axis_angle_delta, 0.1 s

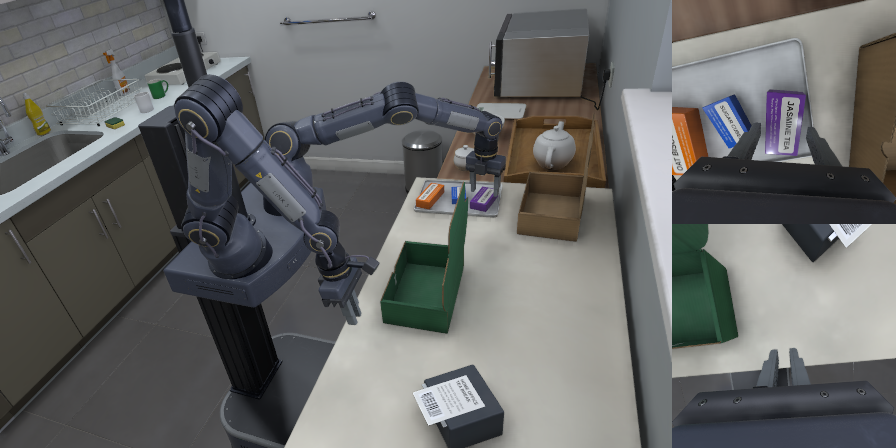R 405 -240 136, 17 0 -99, 0 -100 0, 15. L 584 467 53, 0 0 -100, 97 -25 0, 65. Base. Camera 764 -940 899, -38 74 -55, 92 37 -14

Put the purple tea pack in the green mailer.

right position: 0.0 0.0 0.0
left position: 0.0 0.0 -1.7; rotation: 0.26 -0.23 0.94 0.2
base: 0.0 0.0 0.0
